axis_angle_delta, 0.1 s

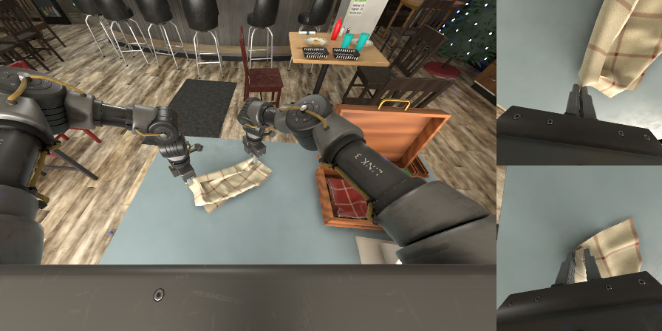R 617 -26 28, 0 0 -100, -81 -59 0, 19. L 474 245 65, -3 4 -100, -80 -60 0, 3. Base. Head 0 54. Camera 123 0 662, 58 0 -81, 0 -100 0

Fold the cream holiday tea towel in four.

right position: 0.0 0.0 0.2
left position: 0.0 0.0 0.0; gripper: 0.4
base: 0.0 0.0 0.0
